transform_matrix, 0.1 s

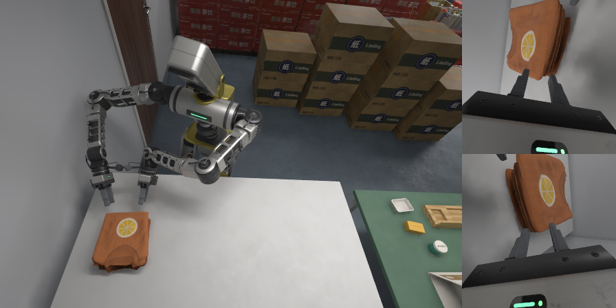R 512 -239 922, 59 51 -63, 59 27 77, 41. L 454 -116 920, 76 12 -63, -59 -27 -76, 40. Base. Camera 809 319 1892, -61 -13 -78, -33 94 10
right matrix: -0.559 0.585 0.587 0.512 0.817 0.267 0.512 -0.239 0.143 0.766 -0.627 0.922; gripper: 0.041
left matrix: 0.266 -0.589 0.763 0.454 -0.955 -0.272 0.123 -0.116 0.135 -0.761 -0.635 0.920; gripper: 0.040
base: 0.000 0.000 0.000

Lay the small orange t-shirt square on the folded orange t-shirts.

right matrix: -0.559 0.620 0.551 0.514 0.815 0.286 0.505 -0.239 0.155 0.731 -0.665 0.944; gripper: 0.043
left matrix: 0.264 -0.623 0.736 0.456 -0.952 -0.289 0.096 -0.116 0.153 -0.727 -0.670 0.943; gripper: 0.041
